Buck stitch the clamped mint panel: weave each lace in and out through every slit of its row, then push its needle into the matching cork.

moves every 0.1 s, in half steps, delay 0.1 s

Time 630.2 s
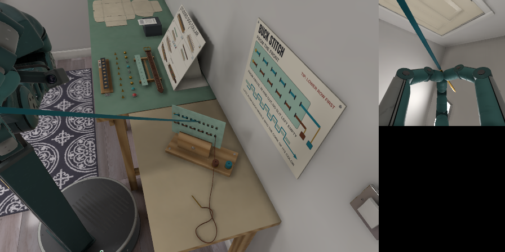C548 R469529276568469433475405518000t500495638i510506638m494503638e418592338

R496542496e500542498
R498552498e502554496
R502550500e502550496
R502540502e500540500
R500538502e500538502
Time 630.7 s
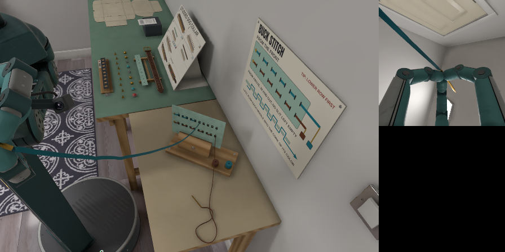C548 R469539275567469433474405518000t500495638i510506638m494503638e418603337

R498538502e500538502
R498530500e498528504
R500514500
hold
hold
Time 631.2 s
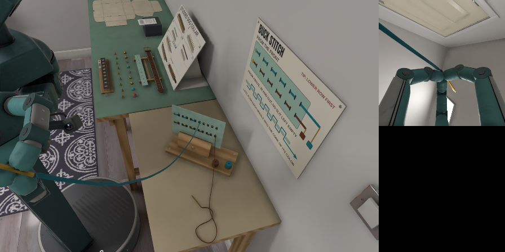C548 R469547275567469433474405518000t500495638i510506638m494503638e418611338

hold
hold
hold
hold
hold
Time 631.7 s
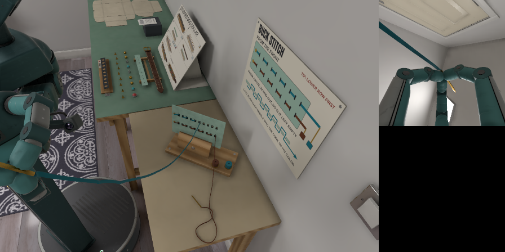C548 R469547275567469433474405518000t500495638i510506638m494503638e418611338

hold
hold
hold
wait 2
R505512513
R511526527498498500500
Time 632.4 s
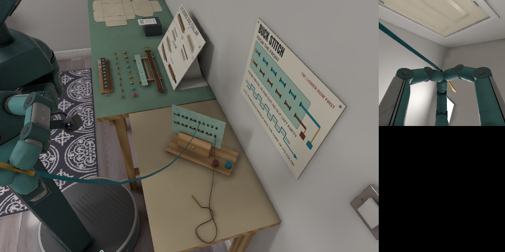C548 R469547275567469433474405518000t500495638i510506638m494503638e418611338

R520540540490490503500
R527554549481482508500
R526574557473474511500
R525590563466470513500
R521600567466468515500
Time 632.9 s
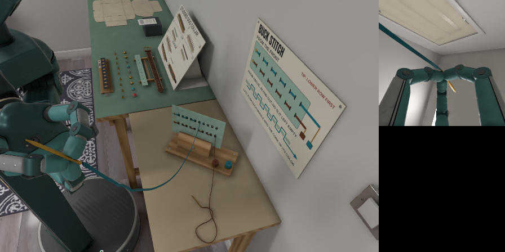C548 R474560287576465445476407527000t500495638i510506638m494503638e421628335

R517606570468468515500
R510606573470470515500
R508604575470472515500
R504602579472474515500
R501602581472474515500
